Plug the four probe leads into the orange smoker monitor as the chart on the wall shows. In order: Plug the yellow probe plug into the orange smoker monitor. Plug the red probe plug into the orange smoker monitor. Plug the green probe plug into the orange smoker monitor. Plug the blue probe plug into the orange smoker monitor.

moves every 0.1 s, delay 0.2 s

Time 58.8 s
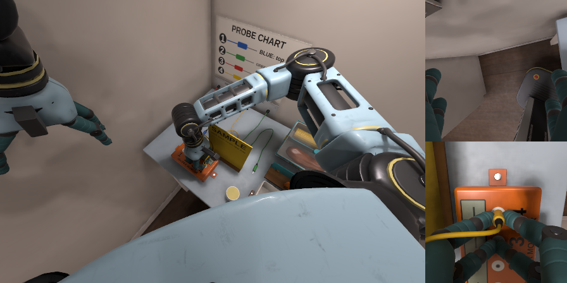C560 R489626301510599492439500421005t518492630i519513631m481504630r481494630e556554325 L432555281458590492572538558112t519566631i519434631m481434631r481566631e396503237 E480560

hold
R501506499
hold
hold
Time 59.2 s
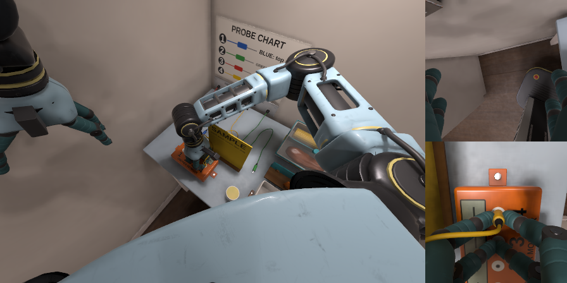C560 R489626302509599492439500421005t518492630i519513631m481504630r481494630e556554326 L432555281458590492572538558112t519566631i519434631m481434631r481566631e396503237 E480560

hold
R501503500
R501500500
R501499500
R501497499
R501497499
hold
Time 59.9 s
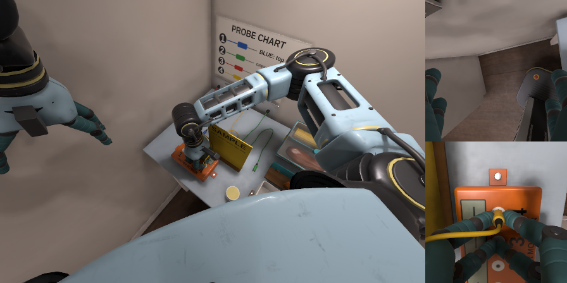C560 R489625302510599492439500421005t518492630i519513631m481504630r481494630e556554325 L432555281458590492572538558112t519566631i519434631m481434631r481566631e396503237 E480560

hold
Rt500519489i500468481m500474482r500526483
Rt500508495i500481490m500488492r500512492
Rt500495500i500498498m500506500r500495500
Rt500491501i500504500m500513501r500488501
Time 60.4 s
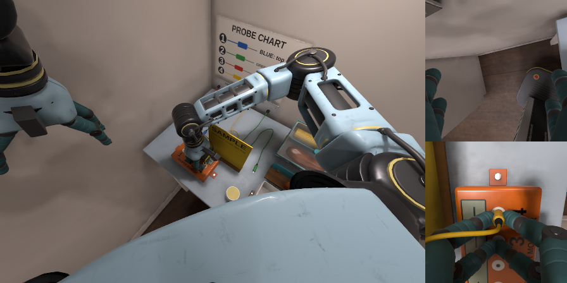C560 R489625301509599492439500421006t518491630i519513631m481505630r481494630e556554325 L432555281458590492572538558112t519566631i519434631m481434631r481566631e396503236 E480560

Rt500491501i500505500r500489502
hold
Ri500502500
Rt501498500
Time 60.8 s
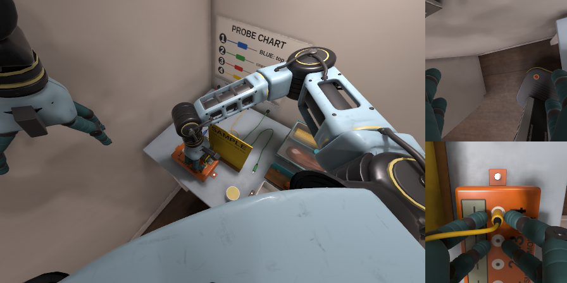C560 R489625301510599492439500421019t518482631i519517631m481516631r481484631e556553325 L432555281458590492572538558112t519566631i519434631m481434631r481566631e396503236 E480560

Rt501499500
hold
Rt500501500
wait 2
R498488501500497502500t500501500
R494475502500494505500
R490459505499489508500
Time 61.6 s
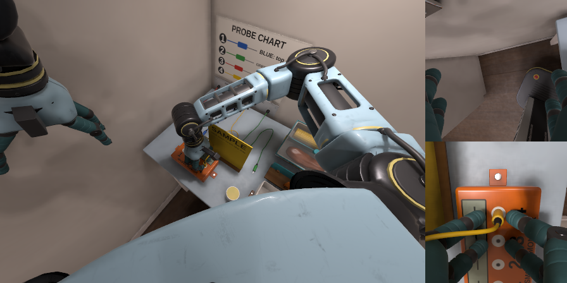C560 R489624301509599492440500420020t519482631i519518631m481517631r481483631e556553325 L432555281458590492572538558112t519566631i519434631m481434631r481566631e396503236 E480560

R487450506499486509500
R485445508499483511500
R484444509499482512500
R484447511499481512500e506481498
